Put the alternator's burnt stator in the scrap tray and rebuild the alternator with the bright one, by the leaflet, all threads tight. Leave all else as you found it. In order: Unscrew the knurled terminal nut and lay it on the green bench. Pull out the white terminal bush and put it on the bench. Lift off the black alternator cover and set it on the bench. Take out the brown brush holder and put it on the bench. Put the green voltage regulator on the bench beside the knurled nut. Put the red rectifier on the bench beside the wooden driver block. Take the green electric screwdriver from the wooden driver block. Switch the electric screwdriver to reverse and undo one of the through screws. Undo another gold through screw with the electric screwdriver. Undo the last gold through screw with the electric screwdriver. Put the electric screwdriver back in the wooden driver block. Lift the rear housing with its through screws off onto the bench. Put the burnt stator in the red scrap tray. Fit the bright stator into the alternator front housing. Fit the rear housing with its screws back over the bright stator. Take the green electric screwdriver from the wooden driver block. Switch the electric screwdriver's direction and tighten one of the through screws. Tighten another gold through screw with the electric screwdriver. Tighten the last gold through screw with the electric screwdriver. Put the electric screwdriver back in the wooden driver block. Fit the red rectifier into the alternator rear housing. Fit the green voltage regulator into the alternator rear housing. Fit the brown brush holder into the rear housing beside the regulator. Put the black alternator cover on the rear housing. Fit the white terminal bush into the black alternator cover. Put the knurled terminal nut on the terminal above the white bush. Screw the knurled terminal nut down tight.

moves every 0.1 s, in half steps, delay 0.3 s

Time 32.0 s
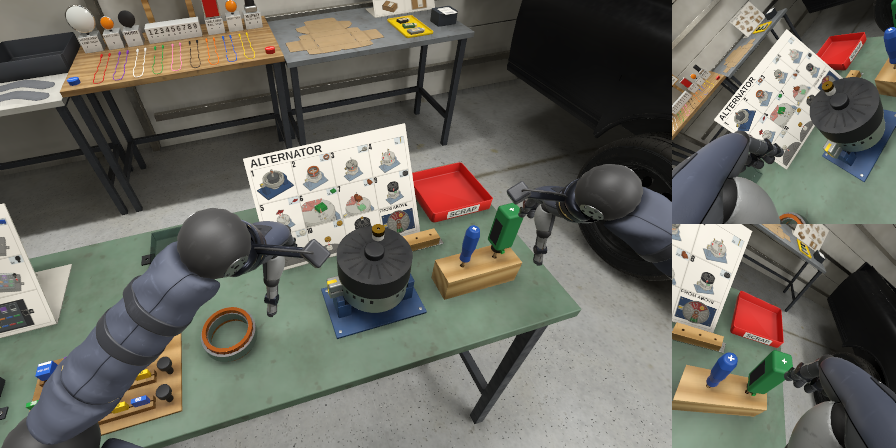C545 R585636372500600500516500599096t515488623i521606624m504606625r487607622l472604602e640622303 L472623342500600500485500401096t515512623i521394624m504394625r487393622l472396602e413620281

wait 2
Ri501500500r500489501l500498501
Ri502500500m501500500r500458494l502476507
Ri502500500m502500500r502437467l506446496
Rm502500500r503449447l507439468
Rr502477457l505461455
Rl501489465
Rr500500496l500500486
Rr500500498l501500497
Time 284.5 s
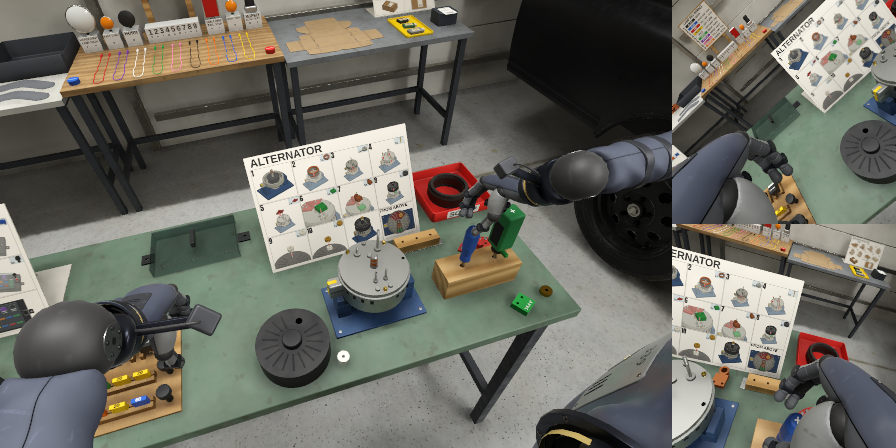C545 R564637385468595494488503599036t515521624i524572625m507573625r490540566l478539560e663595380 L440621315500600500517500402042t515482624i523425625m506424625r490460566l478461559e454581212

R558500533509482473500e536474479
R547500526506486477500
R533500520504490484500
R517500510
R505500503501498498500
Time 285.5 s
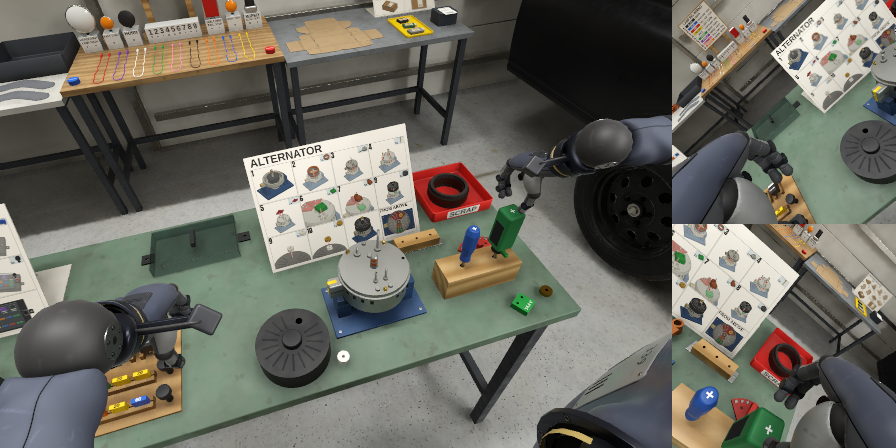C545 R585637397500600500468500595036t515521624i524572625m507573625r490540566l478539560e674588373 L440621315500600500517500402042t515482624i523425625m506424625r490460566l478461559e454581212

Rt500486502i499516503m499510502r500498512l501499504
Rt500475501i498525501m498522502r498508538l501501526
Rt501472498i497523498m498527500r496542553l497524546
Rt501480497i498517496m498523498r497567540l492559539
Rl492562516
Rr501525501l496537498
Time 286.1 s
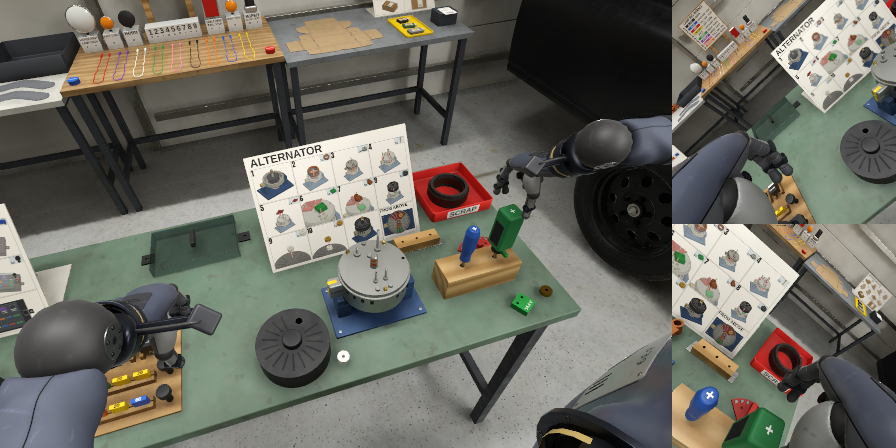C545 R585637397500600500468500595082t515498626i522597627m505593627r488549605l479540588e674588373 L440621315500600500517500402042t515482624i523425625m506424625r490460566l478461559e454581212

Rr501509499l500513495
R500502500t499503501i500497500m500496500r500498499l501498501
R501516498t499512501i500489500m500488500r500490499l501493503
R501530496500498500500t500516501i500491500m500488500l501491504
R501542496i500493499m500488500r500488500l500491503
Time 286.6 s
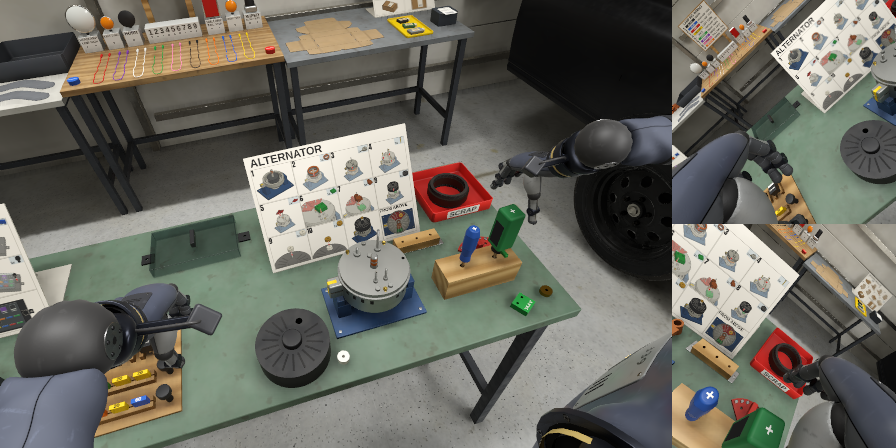C545 R585637397500600500468500595096t515488623i521602626m504605625r488604622l472600605e674588373 L440621315500600500517500402042t515482624i523425625m506424625r490460566l478461559e454581212

R501548498t500510500i500492499m500489500r500495500l500493502
R500550500i500496500m500497500r500494500l500497501
R500548500t501525498i500487500m500493499r500495500l500499500
R500542500t500501500i500499500m500499500
R500534500t501519497i500489499m500492499
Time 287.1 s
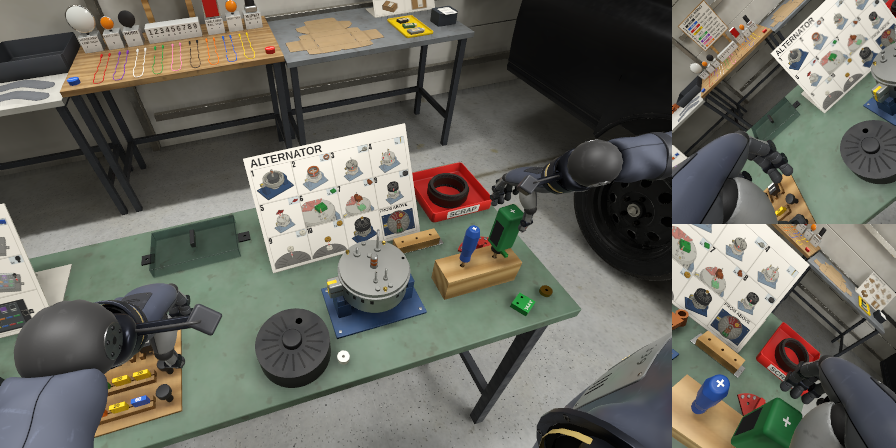C545 R585648396500600500467500594064t515507625i521587626m504587625r488589622l472588609e674592373 L440621315500600500517500402042t515482624i523425625m506424625r490460566l478461559e454581212

R500520500t499490500i500503499m500500501
Ri500503500
Rt499486501m500502500
Rt500495500
Rt500505500i500495500m500495500r500496500l500496500
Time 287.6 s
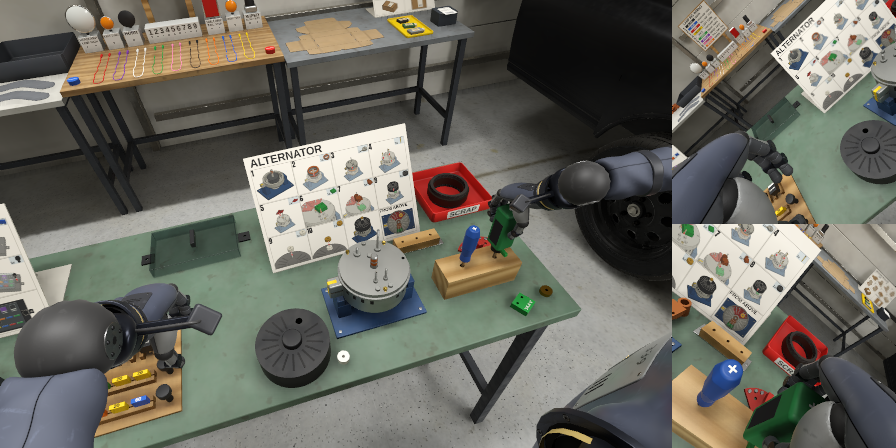C545 R585656396500600500467500594053t515514624i521582625m504584626r488585622l472587609e674595373 L440621315500600500517500402042t515482624i523425625m506424625r490460566l478461559e454581212

Rt500506500i500495500r500495500l500495500
Rt500505500i500495500m500495500r500495500
Rt500504500i500495500m500495500r500495500l500496500
Rt500504500i500495500m500495500r500495500l500496500
Rt500504500i500495500m500495500r500495500l500495500
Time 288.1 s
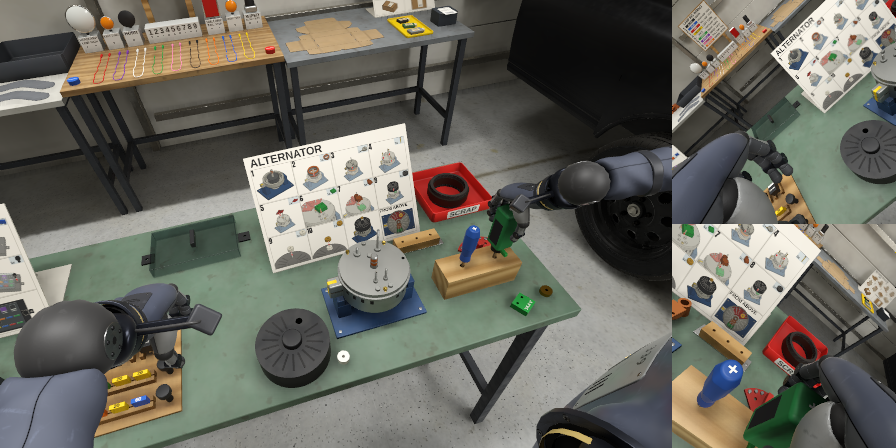C545 R585656396500600500467500594050t515514624i521579626m504579625r488580622l473582609e674595373 L440621315500600500517500402042t515482624i523425625m506424625r490460566l478461559e454581212

Rt500504500i500494500m500495500r500495500l500496500
Rt500504500i500494500m500495500r500495500l500495500
Rt500501500i500499500m500499500r500494500l500493500
Rt501516497i500493498m500497499
Rt503532490i500485495m500493497r500496499
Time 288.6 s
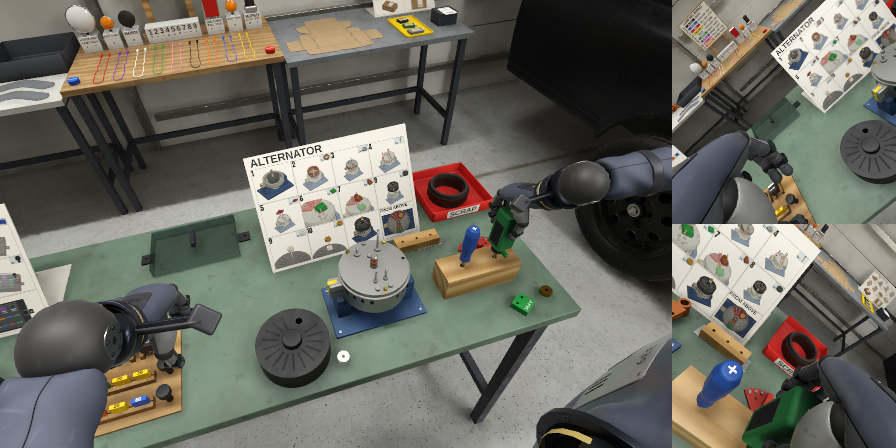C545 R585656396500600500467500594039t515518624i521572626m504573626r488573622l472576609e674595373 L440621315500600500517500402042t515482624i523425625m506424625r490460566l478461559e454581212

Rt504542484i499479493m500489496r500494498
hold
Rt503540484i499476493m501487496l500498500
Rm501487496
hold
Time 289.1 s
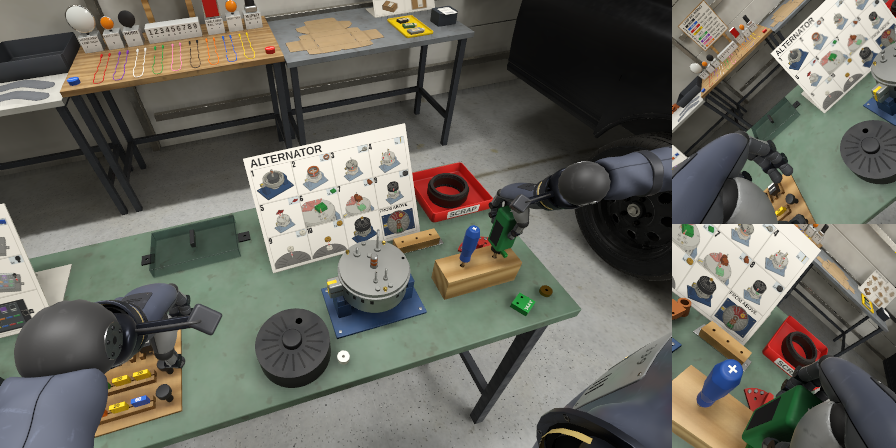C545 R585656396500600500467500594036t516522624i520572625m504572625r487570621l472570609e674595373 L440621315500600500517500402042t515482624i523425625m506424625r490460566l478461559e454581212

hold
R500486500 L498500499t500505500i500495500m500496500
R500470500 L495500497t500513500i500487500m500487500
R500452500 Lt500521500i500479500m500480500
R499442498 L499500496t500525499i500479500m500475500
R499436498 Li500485499m500481499
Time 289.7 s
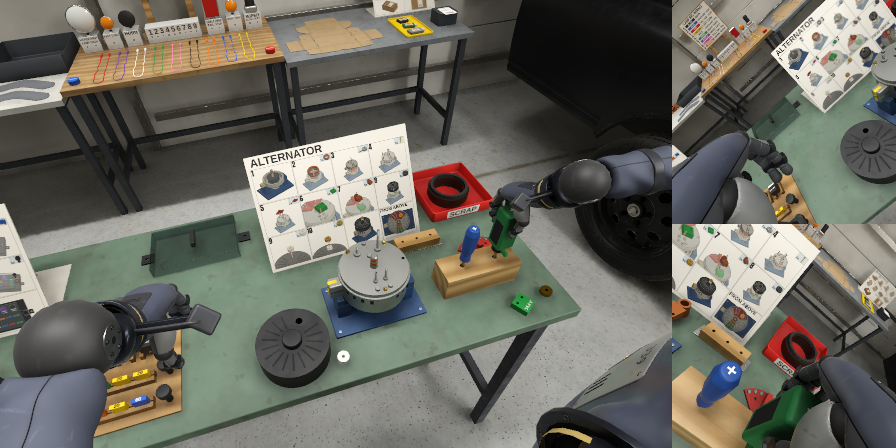C545 R585653396500600500467500594035t516522624i520573625m504572625r487570621l472568609e674594372 L439621315500600500517500402052t515487624i523419626m506420626r490460566l478461559e454581212

R500438500e505474503 Li500491498m500490499
R500438500
R500440500t501539484r501494499 Lt500501500
R500452500 Li500499500
R502466499 L500500500
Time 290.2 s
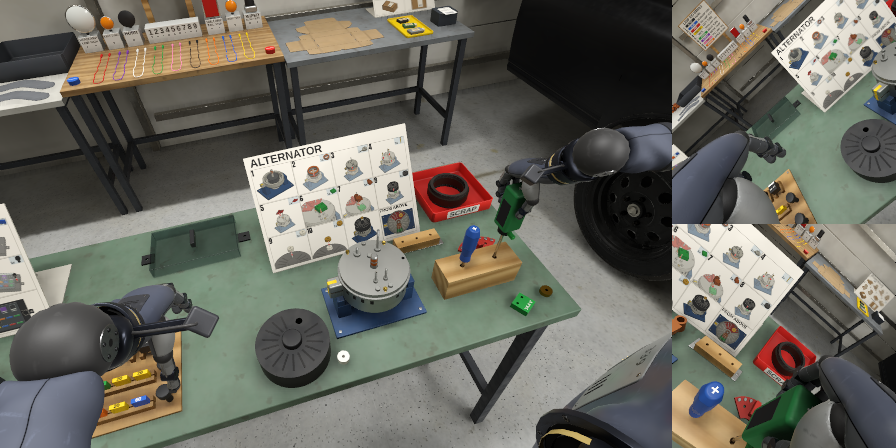C545 R585637396500600500467500594035t516522624i520573625m504572625r487570621l472568609e675588373 L439621314500600500517500402096t515512623i524395624m506394625r490460566l478461559e454581212

R499480498
R500492500
hold
hold
hold
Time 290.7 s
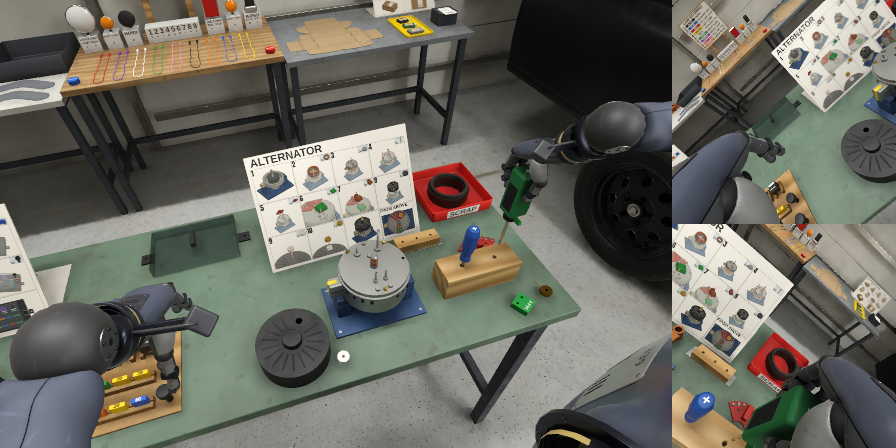C545 R585629396500600500467500594035t515522624i520572625m504572625r487570622l472568609e674586373 L439621315500600500517500402096t515512623i524394624m506394625r490460566l478461559e454581212

hold
R501498498
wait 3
B504500505
B515500518
R496500501t500539484r501493498 L498502501 B528501535
